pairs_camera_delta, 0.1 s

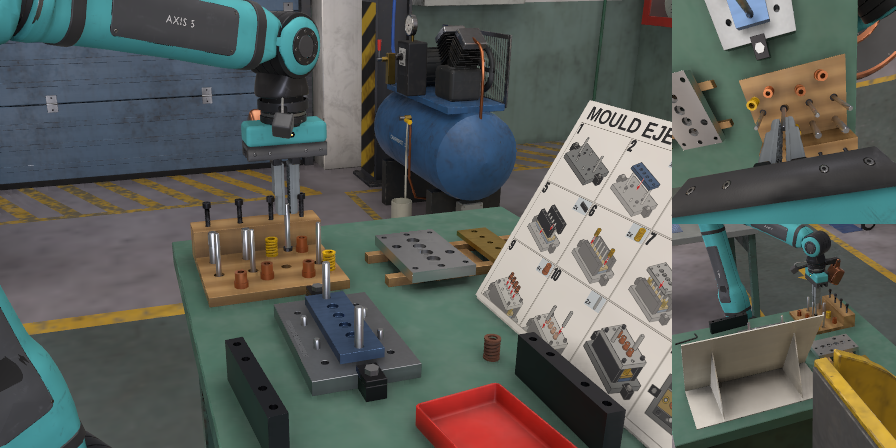R -71 -27 1023, 1 94 34, -96 11 -27, 6. Camera 431, -1 -94 -34

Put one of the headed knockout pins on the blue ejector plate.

position x=+17 y=-12 z=-54 rotation rx=-0.2 ry=+0.0 rz=-0.1 grip=-6
